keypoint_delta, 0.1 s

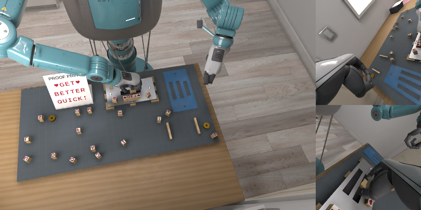R -67 826 464, 0 100 0, 98 0 21, 21, tips 15 22 124, 15 72 126, 6 44 74. L 209 692 442, 0 100 0, 22 0 98, 0, tips 17 -42 106, 19 -54 107, 7 -44 68. Base. Camera 876, 4 90 43, 100 -5 0

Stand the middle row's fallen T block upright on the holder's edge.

R503502500496499500504499502t500500500i500500500m500500500 L500500500t500499500i500501499m499500499
